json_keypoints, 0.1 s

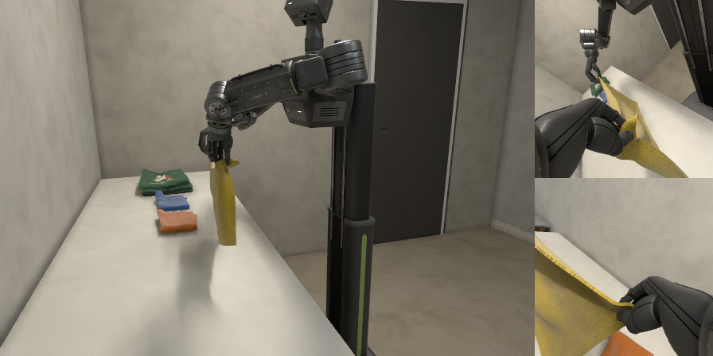R 419 -112 1142, 12 17 -98, 99 9 14, 0, tips 13 41 101, 18 50 106, 3 46 105, -10 42 103, -23 44 92. L 420 250 1168, 0 -2 -100, 10 99 -2, 0, tips 19 -40 101, 17 -53 106, 3 -46 104, -11 -43 102, -23 -44 91. Base. Camera 592 1246 1372, -27 -93 -24, -96 28 -2
{"right": {"points": [404.3, -132.6, 1258.8, 408.7, -112.6, 1140.1, 428.5, -110.8, 1142.9], "thumb": [13.0, 41.2, 101.4], "index": [18.4, 50.0, 105.6], "middle": [2.5, 46.4, 104.6], "ring": [-10.2, 42.2, 102.5], "little": [-23.5, 44.1, 91.8]}, "left": {"points": [420.3, 252.0, 1288.1, 421.4, 259.6, 1167.9, 419.4, 239.7, 1168.3], "thumb": [18.5, -40.2, 101.4], "index": [17.4, -52.6, 106.2], "middle": [2.6, -45.9, 104.2], "ring": [-10.7, -42.5, 102.4], "little": [-23.5, -44.0, 91.2]}, "base": [0.0, 0.0, 0.000]}

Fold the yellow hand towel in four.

{"right": {"points": [400.5, -131.5, 1259.8, 405.5, -117.7, 1140.3, 425.2, -115.6, 1143.1], "thumb": [18.9, 70.5, 80.4], "index": [15.8, 26.6, 94.0], "middle": [3.8, 36.7, 99.4], "ring": [-10.3, 42.2, 102.5]}, "left": {"points": [415.0, 257.4, 1273.5, 416.1, 267.2, 1153.5, 413.4, 247.4, 1153.5], "thumb": [18.9, -68.8, 81.0], "index": [16.1, -26.5, 94.1], "middle": [3.9, -37.8, 99.9], "ring": [-10.7, -42.8, 102.4], "little": [-23.4, -44.0, 91.2]}, "base": [0.0, -0.1, 0.000]}
